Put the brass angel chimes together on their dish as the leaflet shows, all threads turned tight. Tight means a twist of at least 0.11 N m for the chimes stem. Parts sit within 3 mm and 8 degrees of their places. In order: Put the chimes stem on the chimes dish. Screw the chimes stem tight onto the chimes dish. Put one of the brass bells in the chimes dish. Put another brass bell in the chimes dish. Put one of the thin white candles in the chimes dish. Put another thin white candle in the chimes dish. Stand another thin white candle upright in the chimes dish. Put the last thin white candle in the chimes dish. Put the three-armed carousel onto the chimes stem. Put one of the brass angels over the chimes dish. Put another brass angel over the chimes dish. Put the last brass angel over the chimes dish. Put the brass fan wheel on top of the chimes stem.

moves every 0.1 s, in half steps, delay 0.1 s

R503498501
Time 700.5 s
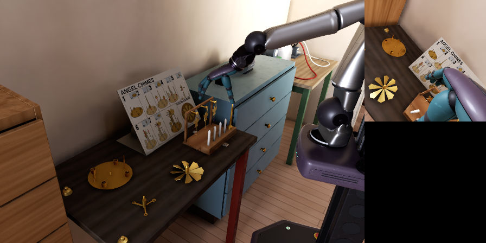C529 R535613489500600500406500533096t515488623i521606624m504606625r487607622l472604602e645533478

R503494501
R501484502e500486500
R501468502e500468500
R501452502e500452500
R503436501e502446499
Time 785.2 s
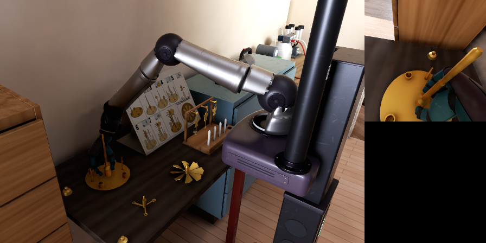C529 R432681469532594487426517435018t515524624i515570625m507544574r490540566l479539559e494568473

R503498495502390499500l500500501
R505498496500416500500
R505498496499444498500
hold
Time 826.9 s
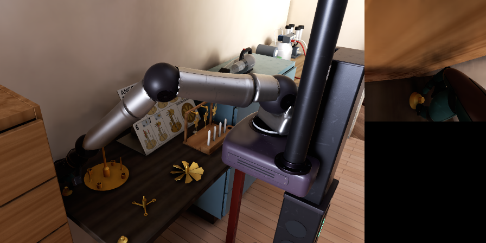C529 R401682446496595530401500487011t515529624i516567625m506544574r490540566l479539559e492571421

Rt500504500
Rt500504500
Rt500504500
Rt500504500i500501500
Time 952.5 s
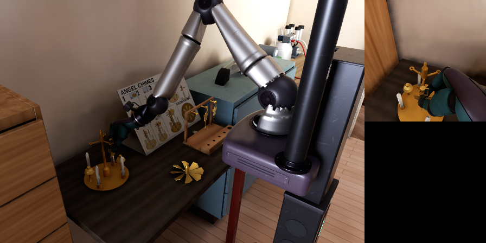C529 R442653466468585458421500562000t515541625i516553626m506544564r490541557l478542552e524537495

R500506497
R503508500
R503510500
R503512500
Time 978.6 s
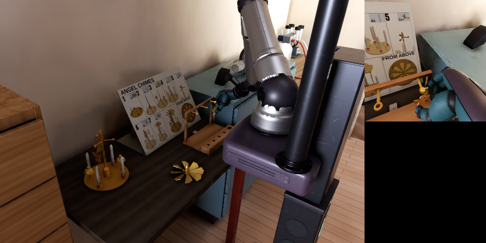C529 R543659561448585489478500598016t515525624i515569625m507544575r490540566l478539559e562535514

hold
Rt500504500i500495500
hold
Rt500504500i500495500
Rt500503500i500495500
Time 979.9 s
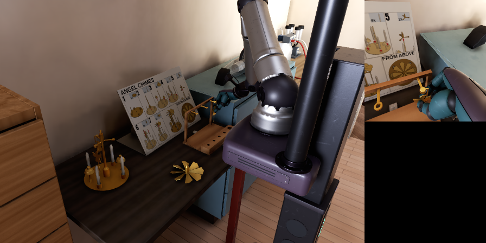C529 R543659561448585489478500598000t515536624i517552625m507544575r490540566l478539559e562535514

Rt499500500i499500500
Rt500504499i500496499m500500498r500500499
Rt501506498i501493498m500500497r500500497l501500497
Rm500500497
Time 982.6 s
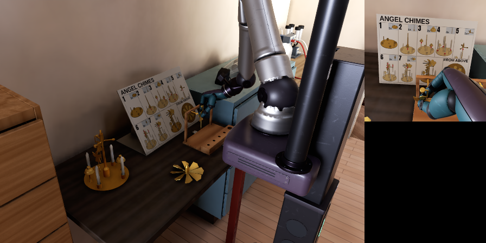C529 R522646521459585467437500578000t515537624i517550625m507545565r490541558l478541552e557520498

R372494386500446500500
R369496388500446500500
R365498392500446500500
R361498398500448500500
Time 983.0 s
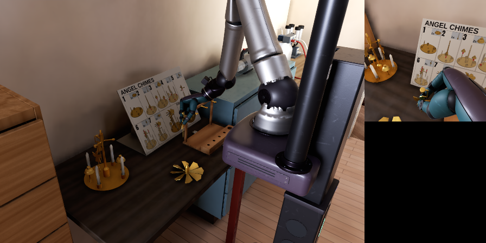C529 R499645501473585455415500552000t515537624i517550625m507545565r490541558l478541552e547519491

R357498404498448501500
R352498411498448501500
R347498418498448501500
R344498423501450502500
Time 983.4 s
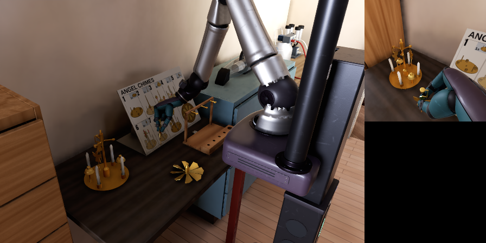C529 R480646488485585449404501529000t515537624i517550625m507545565r490541558l478541552e539521488

R346502429501452502500
R361514440501460502500
R383528453501470502500
R414538468
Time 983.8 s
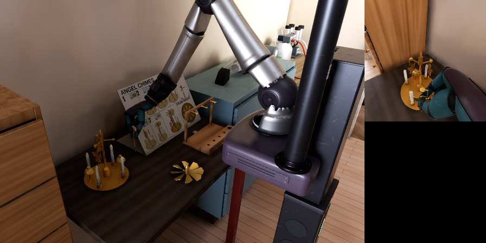C529 R454648477499585447400500502000t515537624i517550625m507545565r490541558l478541552e522530485

R445536482
R474524491
hold
hold
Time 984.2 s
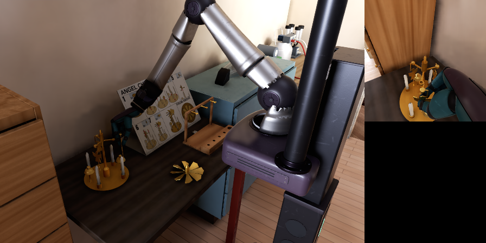C529 R447652474501585447400500499000t515537624i517550625m507545565r490541558l478541552e517535485

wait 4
R503498503
R504498505
hold
hold
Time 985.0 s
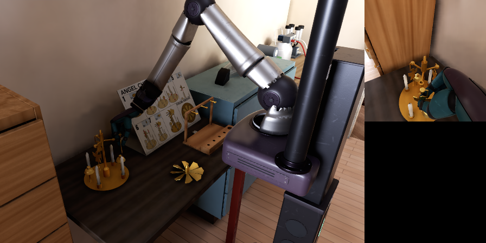C529 R447652475500585447400500499000t515537624i517550625m507545565r490541558l478541552e517536485

hold
R495500497
R485500495
R478500493
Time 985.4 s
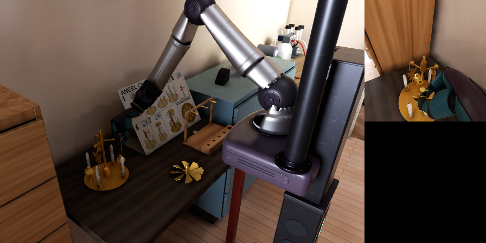C529 R447652475500585447400500499000t515537624i517550625m507545565r490541558l478541552e517536485

R474498491
R475498490
R481498487
R489498491
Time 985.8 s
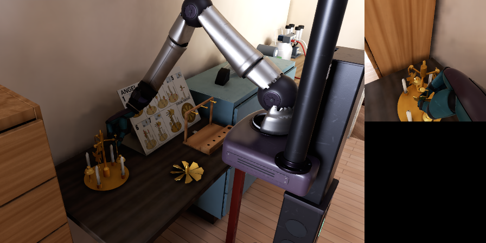C529 R442653473500585447400500499000t515537624i517550625m507545565r490541558l478541552e515537484

hold
hold
R502498499
hold
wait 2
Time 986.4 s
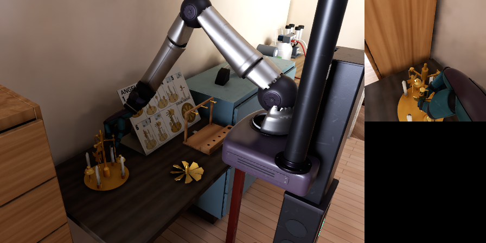C529 R441653472500585447400500499000t515537624i517550625m507545565r490541558l478541552e514537483

hold
R502498499
R503500497
R503502497
R503506497
R502508499
R503510500
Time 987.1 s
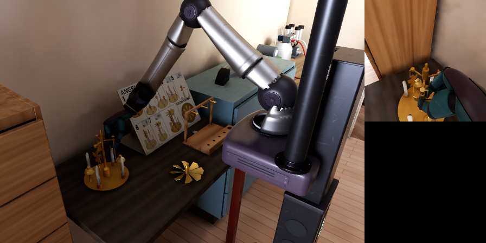C529 R441653472500585447400500499000t515537624i517550625m507545565r490541558l478541552e514538483

R503510500
R503510500
hold
hold
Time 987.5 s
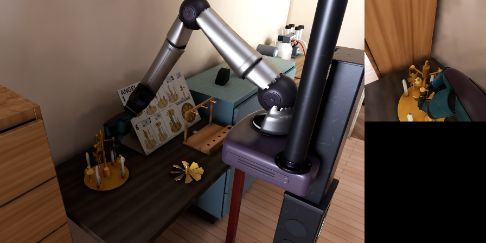C529 R441655472500585447400500499000t515537624i517550625m507545565r490541558l478541552e513539484

R503500500
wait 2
R503498500500504500500
R504498499500506500500
R505498496500508500500
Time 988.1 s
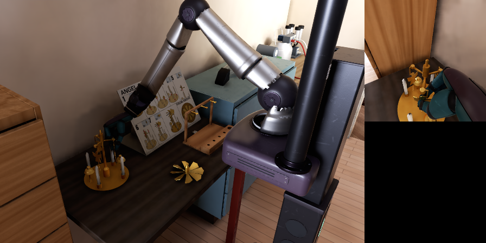C529 R441656472500585447400500500000t515537624i517550625m507545565r490541558l478541552e513539484

R505498496500508500500
hold
hold
hold
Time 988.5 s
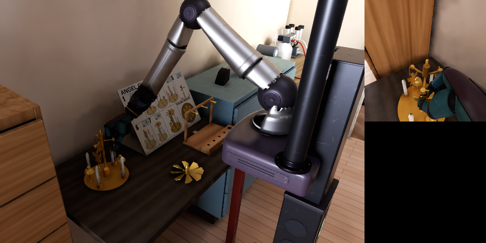C529 R441656471498585447400500504000t515537624i517550625m507545565r490541558l478541552e513538484

hold
Rt500504499i500497499
Rt500501500i500501500
R503496500t500498500i500502501
R503492503t500496500i499504501
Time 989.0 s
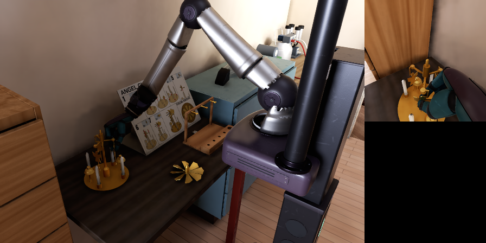C529 R441656471498585447400500504000t515537624i517551625m507545565r490541558l478541552e514538484

R503476513t500489500i498516501m500499502r500500502l500500502
R505460524t500478500i498527500m500499505r500500503
R516448539503496500500i499522500m500498505r500500504l501498505
R533446551507490502500t500489500i500513499m500498504r500500504
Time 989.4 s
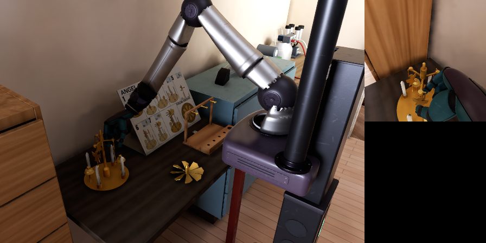C529 R441652473498585447400500504021t515522625i515571627m507544568r490541560l478541554e515537483

R567464559514480501500m500500505l500500503
R599486563523470502500i500501499r500500502l500500502
R628504559530462504500r500500502l500500502e547468518
R644514547534458505500e553466518
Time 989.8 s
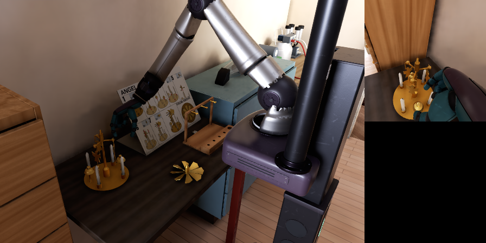C529 R454647484503590457400499491031t515515625i515578625m507543574r490541564l479539558e521530484

R655516530535456507500r500499501e558464516
R659522510536454508500r500499501
R658534493535454510500
R652550477533454511500
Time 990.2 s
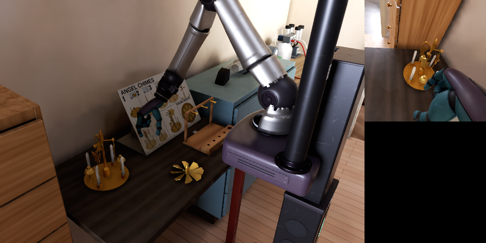C529 R476650488507596474405499470031t515515625i515578625m507543574r490540566l479539559e529525486

R640570464529458512500
R628584453526462512500
R612588449522468510500
R594582450518472508500e514552575
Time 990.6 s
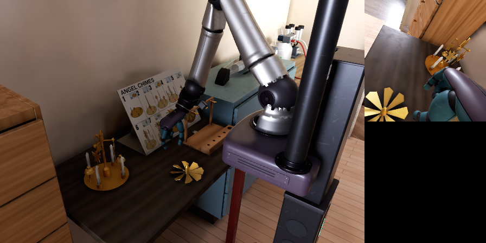C529 R499663482503600493415499448031t515515625i515578625m507543574r490540566l479539559e535527494

R574568460514478507500
R555550469511484506500
R534530481
hold
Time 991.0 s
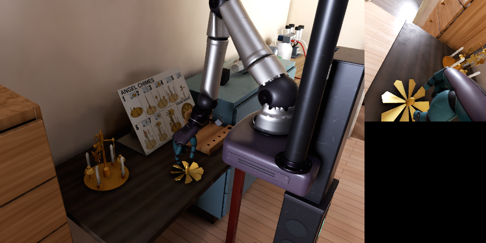C529 R508672478501600499420500440031t515515625i515578625m507543574r490540566l479539559e537533502

hold
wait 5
R499500498
hold
hold
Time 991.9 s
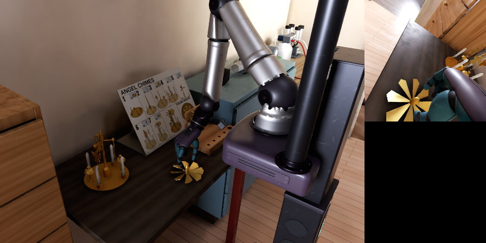C529 R509673477500600500421500439031t515515625i515578625m507543574r490540566l479539559e537535504

hold
hold
R503508497t500506500i500495500
R502520496
R502532496i500495500
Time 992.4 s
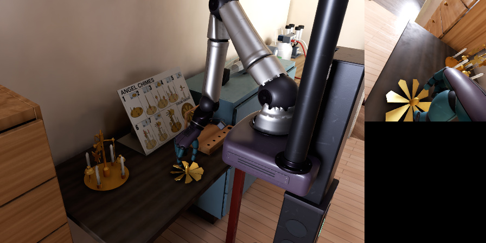C529 R509674477500600500421500439029t515516625i515577625m507543574r490540566l479539559e537535504

R502538496t500505500i500495500
R502536499t500505500i500495500
R502530499t500505500i500495500
R502520499t500505500i500495500
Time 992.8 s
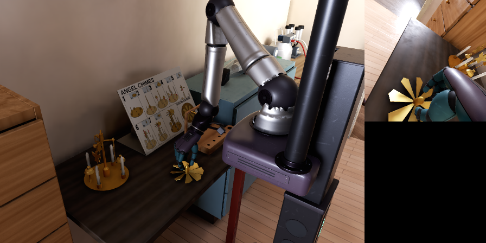C529 R509679476500600500421500439019t515523625i515570625m507543574r490540566l479539559e534541507

Rt500505500i500495500
Rt500505500i500495500
Rt500505500i500495500
Rt500505500i501495500
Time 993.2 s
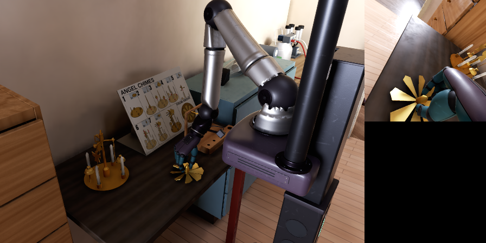C529 R509682476500600500421500439010t515529625i515565625m507543574r490540566l479539559e533543509

Rt500506500i501495500
Rt500506499i501495500
Rt500503499i500497499
Rt501507497i501493497m500500499r500500499l500500499
